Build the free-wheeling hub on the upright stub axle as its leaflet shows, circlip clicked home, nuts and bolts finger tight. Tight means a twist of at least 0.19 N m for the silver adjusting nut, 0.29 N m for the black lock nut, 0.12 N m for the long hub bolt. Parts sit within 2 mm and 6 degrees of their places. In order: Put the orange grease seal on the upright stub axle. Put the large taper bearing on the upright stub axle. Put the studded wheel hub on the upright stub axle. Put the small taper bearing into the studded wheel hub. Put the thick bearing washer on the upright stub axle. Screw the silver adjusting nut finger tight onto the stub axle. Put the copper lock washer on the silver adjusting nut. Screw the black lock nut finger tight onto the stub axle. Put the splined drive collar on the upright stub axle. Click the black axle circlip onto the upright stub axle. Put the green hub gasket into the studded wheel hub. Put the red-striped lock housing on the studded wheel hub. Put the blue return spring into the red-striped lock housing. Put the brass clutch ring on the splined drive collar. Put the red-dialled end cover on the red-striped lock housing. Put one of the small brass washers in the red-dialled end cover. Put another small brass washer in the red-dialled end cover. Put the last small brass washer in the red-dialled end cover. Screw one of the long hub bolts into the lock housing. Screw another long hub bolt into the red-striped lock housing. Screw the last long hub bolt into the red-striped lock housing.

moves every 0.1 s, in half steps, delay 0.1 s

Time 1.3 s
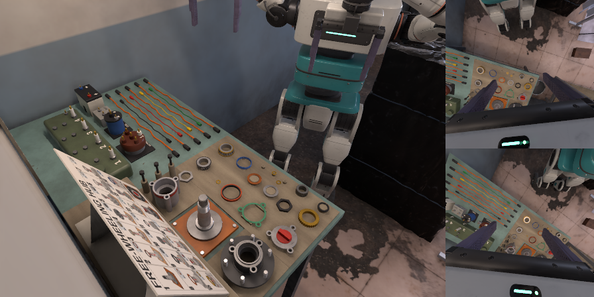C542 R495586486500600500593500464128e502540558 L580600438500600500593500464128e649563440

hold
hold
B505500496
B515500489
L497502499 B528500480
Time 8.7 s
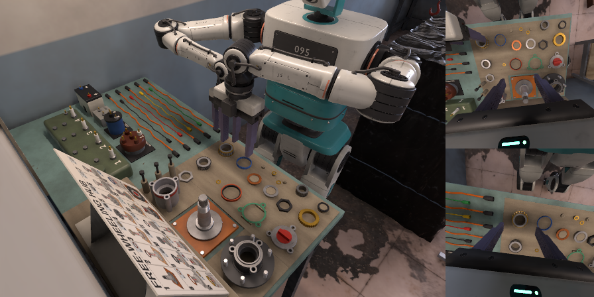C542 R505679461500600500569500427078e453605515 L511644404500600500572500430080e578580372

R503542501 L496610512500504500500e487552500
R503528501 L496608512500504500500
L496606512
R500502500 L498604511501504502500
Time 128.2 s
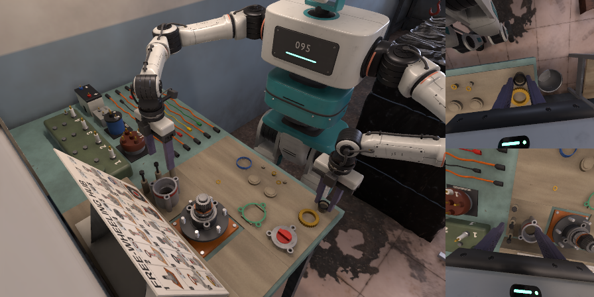C542 R453666418500600500572500430085e455598493 L582688393500600500569500427036e648602363

L424444488
L411446486
L408452485e408478483
L406456484e411476488
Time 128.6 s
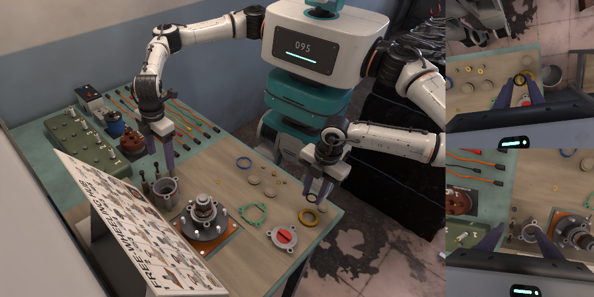C542 R453666418500600500572500430085e455599493 L565677390500600501568500427036e630598358

L404458484e416486495
L404460484e418488501
L404462484e413482506
L401464483e417482511
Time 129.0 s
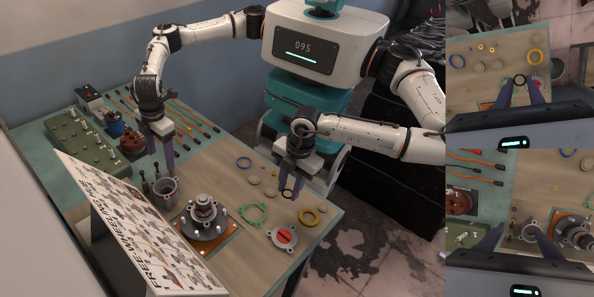C542 R453666418500600500572500430085e455598493 L544668387501600501568500427036e611594358

L402466485
L404468484
L401470483
L399470482
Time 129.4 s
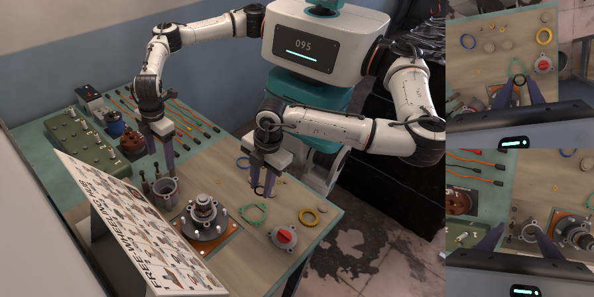C542 R453666418500600500572500430085e455598493 L523660383501600501568500427036e592592363

L399474482
L401480483
L403484482
L415494485
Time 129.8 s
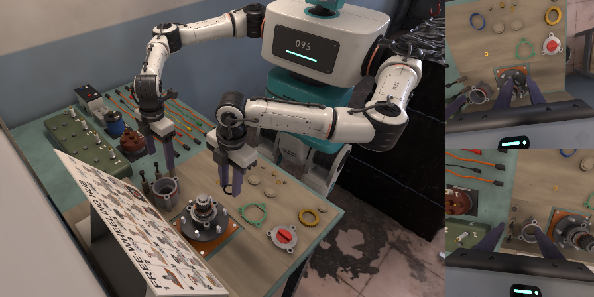C542 R453666418500600500572500430085e455598493 L501655379501600502568500427036e573590374

L430502488
L454512490
L476516491
L492514494
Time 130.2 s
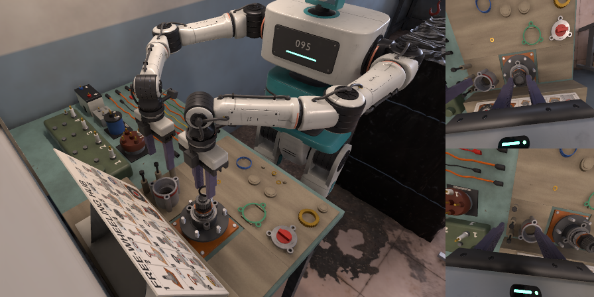C542 R453666418500600500572500430085e455598493 L488655377501600501568500427036e563590383

L497506499498500501500
L500500500
hold
hold
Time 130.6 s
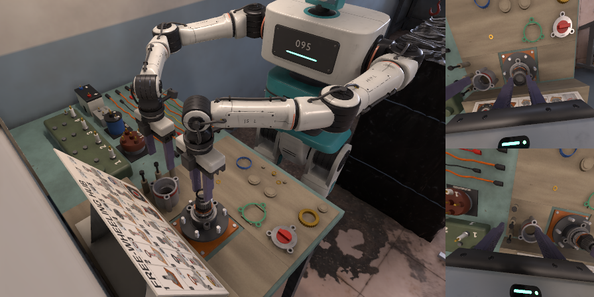C542 R453666418500600500572500430085e455598493 L488657377500600500568500427036e563591383

hold
hold
R500494500 L499506498
L499518498
R500498500 L500522500
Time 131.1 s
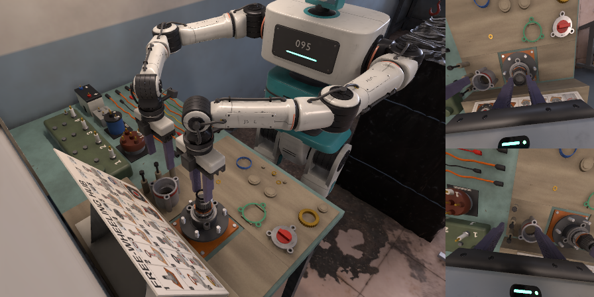C542 R453665418500600500572500430085e455597493 L488658377500600500569500427036e562591384

L500520500
L500516500
L500514500
hold
